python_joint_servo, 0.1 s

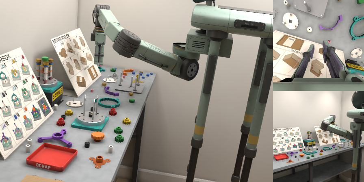R joints -53 108 72 107 67 101 100, 665 -38 153, 0 0 -100, -35 93 0, 26. Torso joints 576. Base. Camera 124 1693 600, 18 -93 -31, -97 -22 10
arm.servo_j([-0.918, 1.887, 1.255, 1.868, 1.171, 1.759, 1.740])
arm.gripper.move(0.026)
torso.move(0.576)
base.move(0.000, 0.000, 0.000)

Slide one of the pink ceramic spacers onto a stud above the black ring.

arm.servo_j([-0.971, 1.849, 1.292, 1.911, 1.214, 1.727, 1.716])
